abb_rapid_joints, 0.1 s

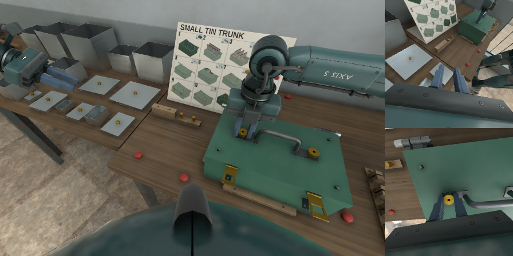R joints 89 41 -89 112 -90 91 86, 414 -138 928, 0 0 -100, -25 -97 0, 23. L joints 84 60 -83 57 142 -88 91, 538 352 998, 8 -82 -57, -100 -9 0, 24. Torso joints 359. Base. Head 0 48. Camera 108 0 1285, 67 0 -74, 0 -100 0
T_ROB_R: MoveAbsJ [89.5,40.6,-89.0,111.7,-90.1,90.6,85.8], vmax, fine, tool0;
T_ROB_R: g_MoveTo 22.8;
T_ROB_L: MoveAbsJ [84.1,59.7,-83.3,57.0,141.8,-87.8,91.3], vmax, fine, tool0;
T_ROB_L: g_MoveTo 23.6;
Set_torso [358.7];
Set_base [0.0,0.0,0.0];
Set_head [0.0,48.1];

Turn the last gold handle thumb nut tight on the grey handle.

T_ROB_R: MoveAbsJ [89.5,40.9,-89.0,112.0,-90.1,90.6,86.4], vmax, fine, tool0;
T_ROB_R: g_MoveTo 37.8;
T_ROB_L: MoveAbsJ [84.2,59.8,-83.3,57.1,141.8,-87.8,91.3], vmax, fine, tool0;
Set_head [0.1,48.0];
